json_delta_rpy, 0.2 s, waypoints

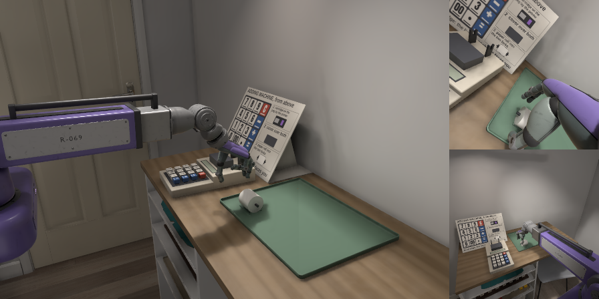R 692 49 99, -4 2 -100, 100 -2 -4, 69, tips 15 6 122, 24 89 123, 6 90 123, -9 31 77, -18 32 69. Base. Camera 235 -856 558, 40 85 -34, 90 -44 -4

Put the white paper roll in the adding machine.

{"arm": {"position": {"x": 21.5, "y": -43.2, "z": -9.9}, "rotation": {"roll": -1.1, "pitch": -1.7, "yaw": 1.0}, "grip": 0.76, "thumb": {"thumb_x": 0.1, "thumb_y": -1.1, "thumb_z": -0.1}, "index": {"index_x": -0.1, "index_y": 1.1, "index_z": 0.7}, "middle": {"middle_x": 0.0, "middle_y": 0.5, "middle_z": 0.0}, "ring": {"ring_x": -0.1, "ring_y": 0.0, "ring_z": 0.9}, "little": {"little_x": 0.6, "little_y": 0.2, "little_z": 0.9}}}
